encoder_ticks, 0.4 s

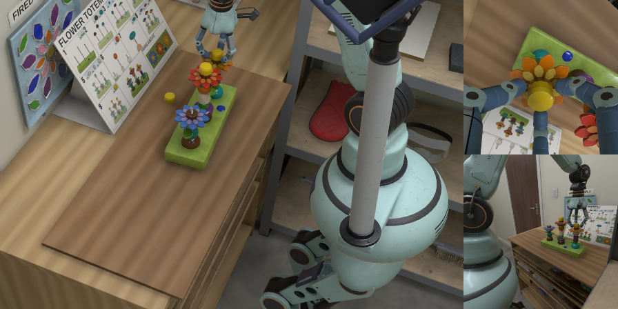R joints 13 17 107 2 49 -114, 436 -103 200, 0 0 -100, -16 99 0, 38, tips 0 -27 147, 23 14 146, -24 13 147. Torso joints 279. Base. Camera -184 1170 1378, 26 -62 -74, -88 -47 8
2198,2239,3267,2076,2604,754,38,0,-27,147,23,14,146,-24,13,147,279,0,0,2048

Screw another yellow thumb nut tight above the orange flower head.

2197,2240,3265,2073,2607,167,38,0,-27,147,24,14,146,-23,13,146,279,0,0,2048
